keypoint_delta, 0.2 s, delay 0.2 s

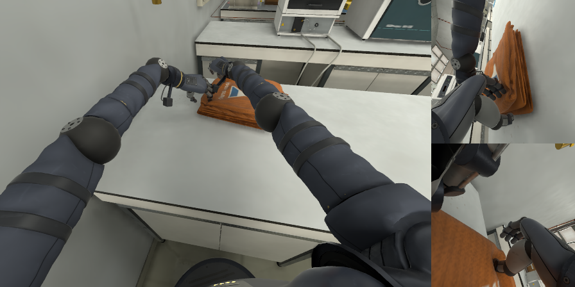R 10 384 804, 5 75 66, -69 -45 56, 49, tips 16 13 123, 21 76 125, 4 76 125, -13 77 121, -28 79 109. L -59 391 605, 10 87 49, -99 14 -4, 45, tips 15 -17 125, 21 -78 125, 4 -76 126, -12 -76 121, -27 -78 110. Base. Head -15 48. Camera 458, 0 74 67, 100 0 0

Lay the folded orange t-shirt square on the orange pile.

R500498501504502496498498501t501497501i501500500m500500500r500500500l500500500 L496499502504499500495500500t500500500i500501500m500500500r500500500l499500500 B500500500 E501500
